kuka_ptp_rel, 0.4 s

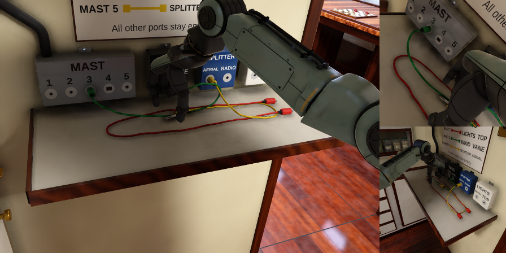R joints -4 21 87 0 -73 2, 714 65 49, -2 2 -100, 100 5 -2, 46, tips 18 12 148, 20 101 149, 8 53 90, -13 48 80. Torso joints 760. Camera 160 463 415, 65 -55 -52, -61 -79 6

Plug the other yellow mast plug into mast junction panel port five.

PTP_REL {A1 5.03, A2 -1.12, A3 3.83, A4 3.48, A5 -4.55, A6 -0.40}
GRIP(46.1)
SET_thumb({thumb_x 1.9, thumb_y 0.3, thumb_z -0.3})
